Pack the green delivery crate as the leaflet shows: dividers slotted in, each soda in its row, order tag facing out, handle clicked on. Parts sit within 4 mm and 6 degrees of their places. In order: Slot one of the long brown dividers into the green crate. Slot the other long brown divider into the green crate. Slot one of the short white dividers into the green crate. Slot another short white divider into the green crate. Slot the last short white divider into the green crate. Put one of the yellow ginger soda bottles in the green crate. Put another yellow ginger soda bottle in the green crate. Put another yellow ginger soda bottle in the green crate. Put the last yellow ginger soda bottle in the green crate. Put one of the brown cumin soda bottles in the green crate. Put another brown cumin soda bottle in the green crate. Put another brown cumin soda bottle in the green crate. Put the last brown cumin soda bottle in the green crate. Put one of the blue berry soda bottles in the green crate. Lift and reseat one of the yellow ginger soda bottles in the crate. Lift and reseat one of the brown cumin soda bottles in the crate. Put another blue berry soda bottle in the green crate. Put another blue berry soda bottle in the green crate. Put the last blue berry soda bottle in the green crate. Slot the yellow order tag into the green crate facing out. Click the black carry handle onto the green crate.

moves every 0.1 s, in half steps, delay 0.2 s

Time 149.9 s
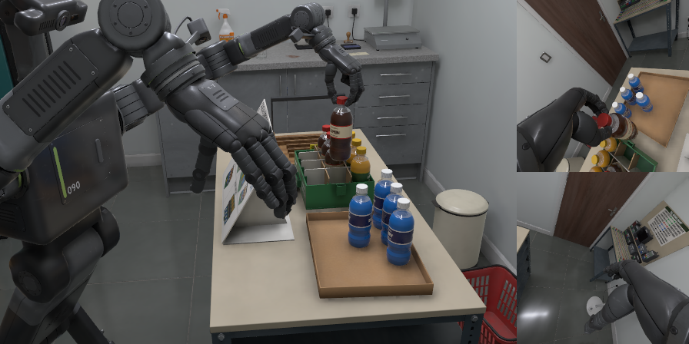C525 R490567382500600500592500460096t515488623i521606624m504606625r487607622l472604602e405563373 L551595557500600499415500553021t515471624i523435625m506436625r490457556l478458551e468577603

L509546581
L506562557
L502560530
L497548508
L496524497
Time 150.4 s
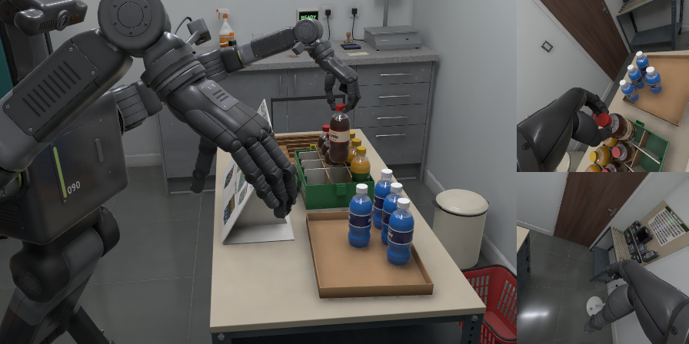C525 R491567382500600500592500460096t515488623i521606624m504606625r487607622l472604602e405563373 L553609579499600499415500552021t515471624i523435625m506435625r490457556l478458551e463583609

hold
hold
Lt499488497m500508497
hold
hold
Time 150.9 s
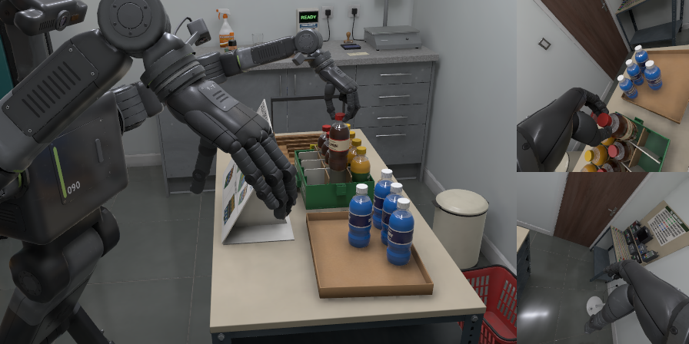C525 R490567382500600500592500460096t515488623i521606624m504606625r487607622l472604602e405563373 L553614579500600499415500552021t515471624i523435625m506435626r490457556l478458551e461585610

hold
L496494497
hold
hold
Lt501487496i500505499
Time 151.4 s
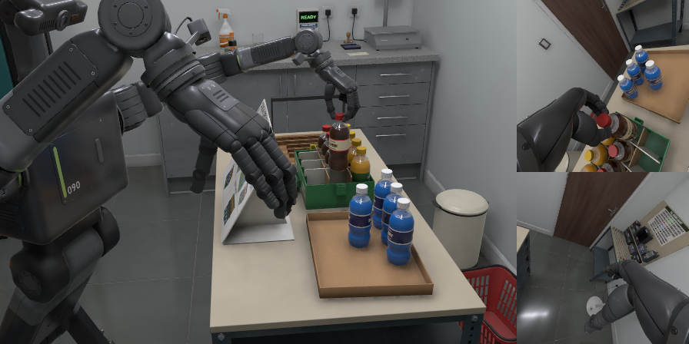C525 R491567382500600500592500460096t515488623i521606624m504606625r487607622l472604602e405563373 L553614579500600499415500552021t513471624i523435625m506436625r490457556l478458551e461585610

hold
L495498498
L495506498
L495518498
L496534497
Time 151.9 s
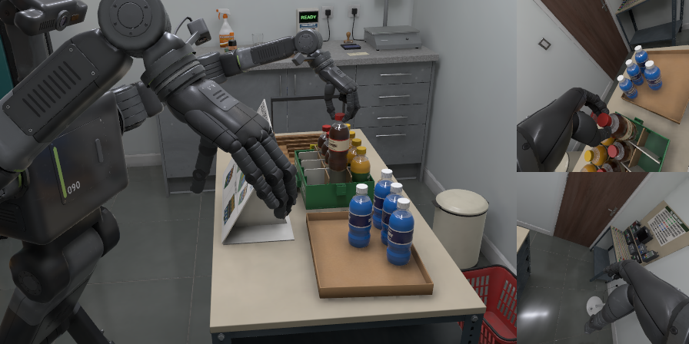C525 R491567382500600500592500460096t515488623i521606624m504606625r487607622l472604602e405563373 L553614579500600499415500552020t514471624i524435625m506435626r490457556l478458551e461585610

L497548499
L497562499
L496566500
L496562500t502487497
L497552499
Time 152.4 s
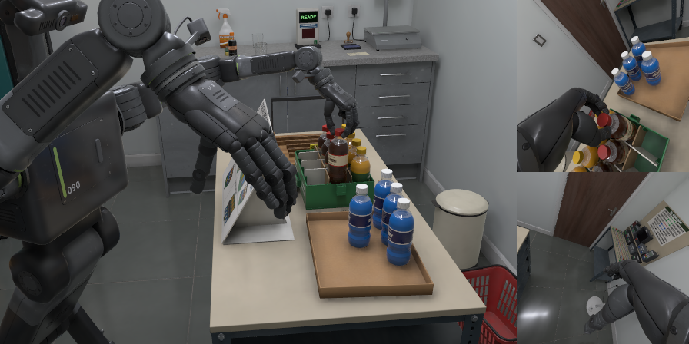C525 R491567382500600500592500460096t515488623i521606624m504606625r487607622l472604602e405563373 L553627579500600499415500552020t514471624i524435625m506435626r490457556l478458551e460588611

L496540497
L496528497
L496514497
L497504499
hold
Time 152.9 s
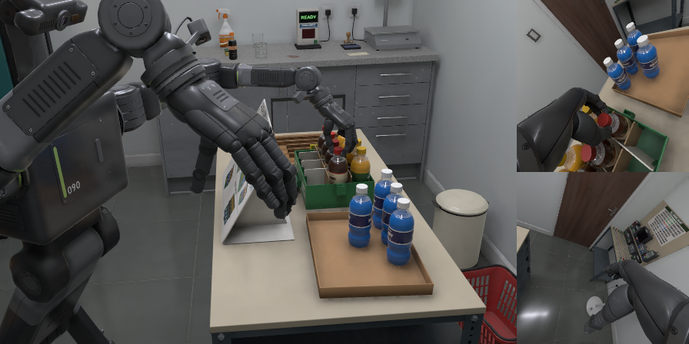C525 R491567382500600500592500460096t515488623i521606624m504606625r487607622l472604602e405563373 L553640579500600499415500552021t514471624i524435625m506436626r490457556l478458551e459590612

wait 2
L497500499t501490498i499504499m500506498
Lt500497499i500501499m500502499
Lt500501500i500499500m500499500
Lt500501500i500498500m500498500
L497498499t500501500i500498500m500498500
L496490497t500502500i500497500m500498500
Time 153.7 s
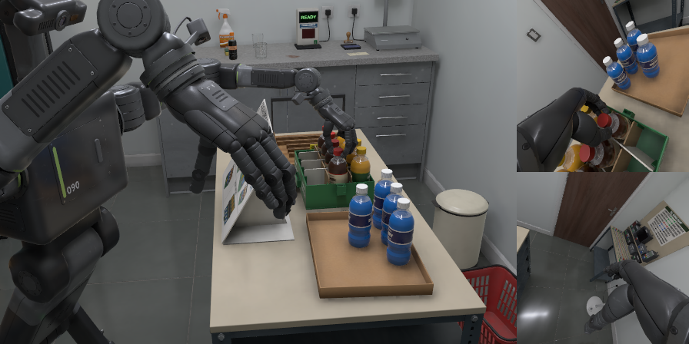C525 R490567382500600500592500460096t515488623i521606624m504606625r487607622l472604602e405563373 L553640579500600499415500552023t514473624i524434625m506435626r490457556l478458551e459590612

L498464496t500506500i500495500m500494500r500501501l500501501e498490501
L501440493501498497500t501507500i500493501m500492500r500501504l500500503e504486496
Re500498500 L517438467502494499500m500494500l500501504e522482485
L534450438500490500500r500501507l501503504e543480465
L550468417500484500500r500501505l501502504
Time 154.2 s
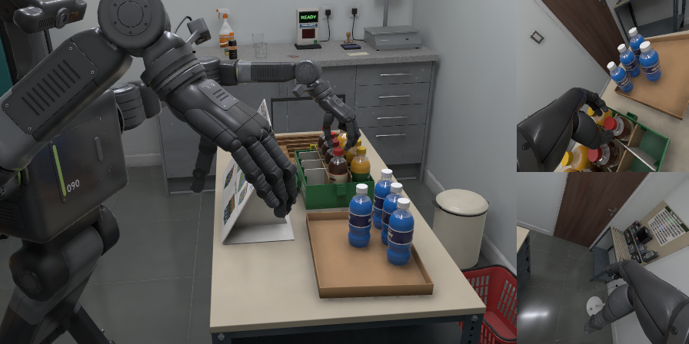C525 R490567382500600500592500460096t515488623i521606624m504606625r487607622l472604602e405563373 L554633578501600500414501551037t515479624i524427626m506427626r490459559l478459553e459589612

L557488409502482499500r500501505l501501504
L559498404502482499500r500500502l500500502
L557500404502482499500l500500502
L550500412501482497500i499500500
L541506426501482497500
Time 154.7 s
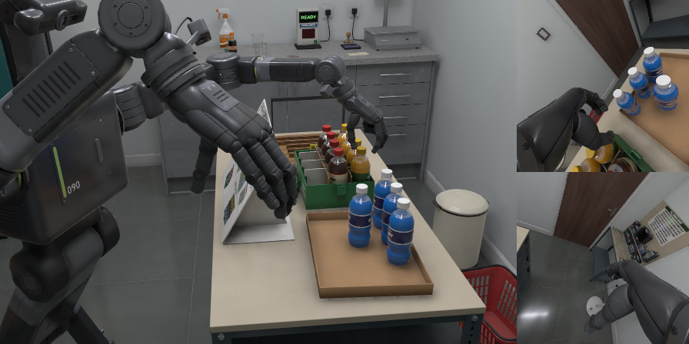C525 R491567382500600500592500460096t515488623i521606624m504606625r487607622l472604602e405563373 L569628555500600500408500538040t515481624i524426626m506425626r490460566l478461559e474584599

L530518447e531498449
L517528467500496500500e520500463
L505520488e510506484
Le501508497
hold
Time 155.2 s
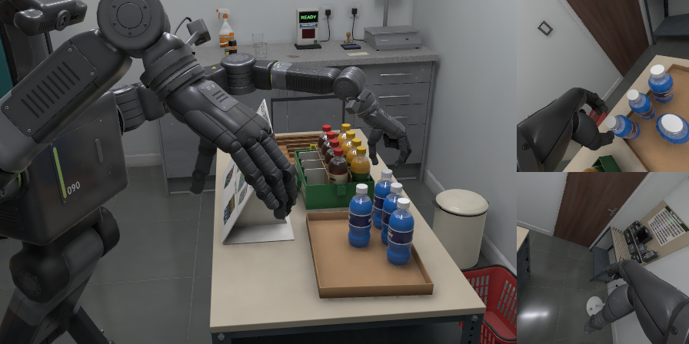C525 R490568382500600500592500460096t515488623i521606624m504606625r487607622l472604602e405563373 L578633540500600501404500529040t515481624i523426626m506425626r490460566l478461560e484582583

hold
L497522499t500497500i500504500m500503500
L498544501t500491500i500510500m500509500
L496538502t500488500i500512500m500513500
L496516502499500498500t500496499i500503499m500502499
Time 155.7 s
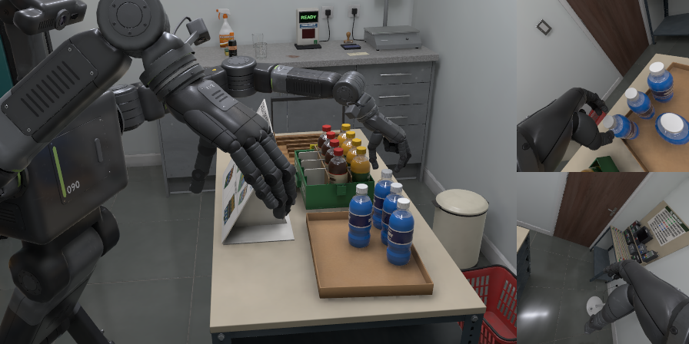C525 R490567382500600500592500460096t515488623i521606624m504606625r487607622l472604602e405563373 L578637541500600501404500529036t515479624i523428626m506427626r490460566l478461560e485584583

Lt501494498i500503498m500501498r500500498l501500498
L496500500t501489497i499505498m500503498r500500497
Lt501489497i499506498m500505498r500500497l501500497
Lt501489497i499508498m500505498r500500497
Lm500506498r500500497l501500497
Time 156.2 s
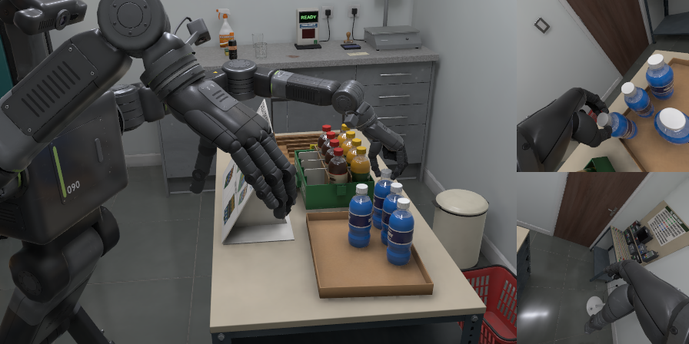C525 R490567382500600500592500460096t515488623i521606624m504606625r487607622l472604602e405563373 L578641541501600500404501529021t515471624i524434625m506434624r490460563l479461558e485586584

Lr500500497
Lr500500497l500499498
Lt501489497r500499497l500500498
L497494499
L497474499r500499498l500499498
L497446499498500501500
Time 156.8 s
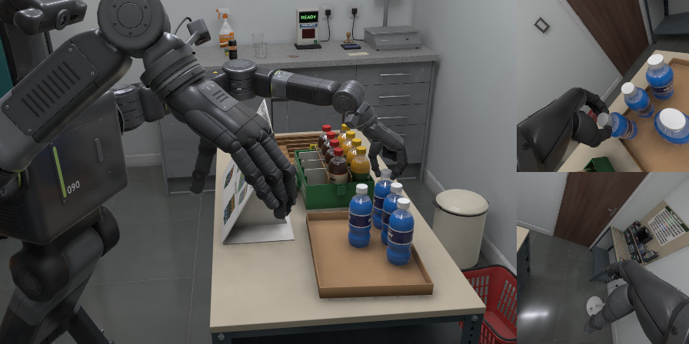C525 R490567382500600500592500460096t515488623i521606624m504606625r487607622l472604602e405563373 L578641541501600500404501529021t515471624i524435625m507435624r490460559l479460554e485586584

L497412499e501462493
L496390500r499499499l500499499
L495382498
L493384499
L479394506
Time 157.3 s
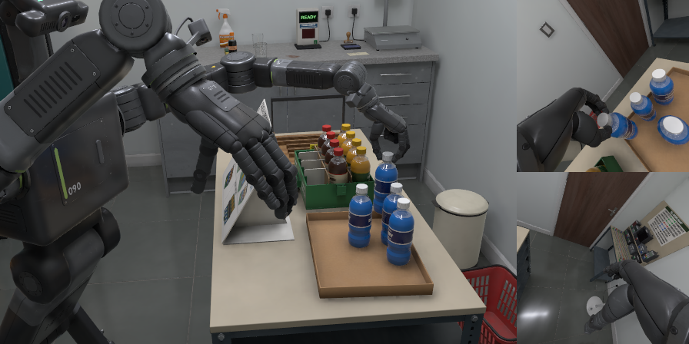C525 R491568382500600500592500460096t515488623i521606624m504606625r487607622l472604602e405564373 L578626541500600499404500529021t515471624i524435625m507435624r490458557l478459551e484580583

L458408519
L428442536e461486562
L406472545e445500583
L397492549
L397498549501502502500
